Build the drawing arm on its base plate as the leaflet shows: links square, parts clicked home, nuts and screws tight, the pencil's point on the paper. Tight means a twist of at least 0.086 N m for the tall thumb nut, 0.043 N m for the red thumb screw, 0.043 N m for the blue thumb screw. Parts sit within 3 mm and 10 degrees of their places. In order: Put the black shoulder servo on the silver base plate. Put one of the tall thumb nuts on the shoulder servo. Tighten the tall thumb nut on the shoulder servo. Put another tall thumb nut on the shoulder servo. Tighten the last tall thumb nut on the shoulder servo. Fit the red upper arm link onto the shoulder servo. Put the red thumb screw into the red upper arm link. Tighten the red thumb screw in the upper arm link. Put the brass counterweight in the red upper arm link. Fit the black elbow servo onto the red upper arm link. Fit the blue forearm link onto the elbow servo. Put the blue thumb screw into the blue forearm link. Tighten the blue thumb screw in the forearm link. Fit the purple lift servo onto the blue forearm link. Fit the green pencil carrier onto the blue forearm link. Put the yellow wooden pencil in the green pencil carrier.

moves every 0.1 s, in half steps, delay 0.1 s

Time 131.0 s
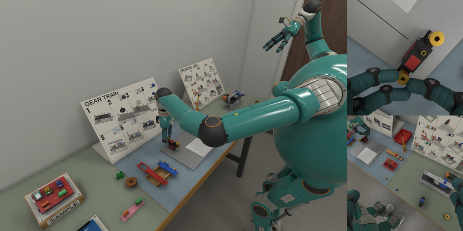C531 R633546499438578496506509599126t500425646i512574647m488574647e715544540 L490634422501600500486500401001t500510628i512485630m488500626e530579359

L500500503500526500500t500489493i500513494
Lt500489493
hold
hold
L502500504501544498500
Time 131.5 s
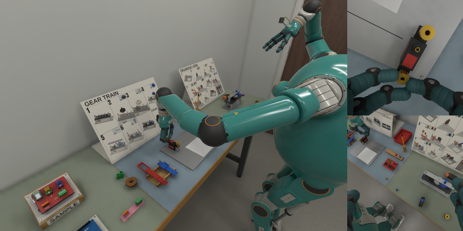C531 R633546499438578496506509599126t500425646i512574647m488574647e715544540 L490634422500600499471499404000t500510629i512485631m488500627e530578359

L503500505501580498500
L505500504500558500500
L503500503500520500500
hold
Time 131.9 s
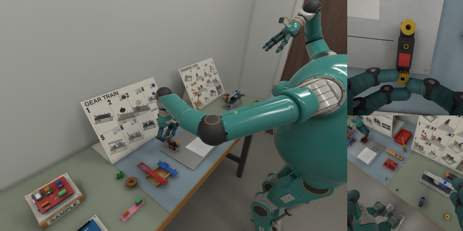C531 R633546499438578496506509599126t500425646i512574647m488574647e715544540 L490634423500600499438499422000t500510629i512485631m488500627e530578359

hold
L504500501501542498500
L506500502501578498500
L506500502500558500500
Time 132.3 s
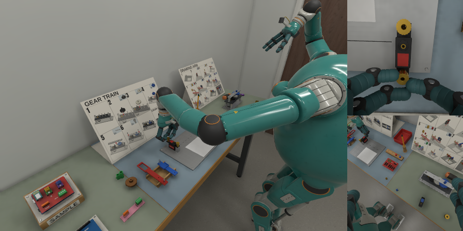C531 R633546499438578496506509599126t500425646i512574647m488574647e715544540 L490634423500600500428500431000t500510629i512485631m488500627e530577359

hold
hold
hold
L506500500501538498500
